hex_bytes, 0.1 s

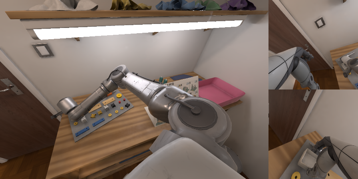R -446 608 407, 0 100 0, -61 -1 79, 53, tips 13 15 134, 25 85 135, 7 85 135, -11 45 61. L -508 220 225, 0 100 0, 70 0 -72, 104, tips 9 10 133, 25 -112 135, 6 -113 135, -11 -113 131. Base. Head -44 41. Camera 657, 0 66 75, 100 0 0

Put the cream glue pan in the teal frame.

7AE800732800800800A1380080080080080080080080080080080C7F7800800800800800800000800800800800800800800800800800800800800800800800800
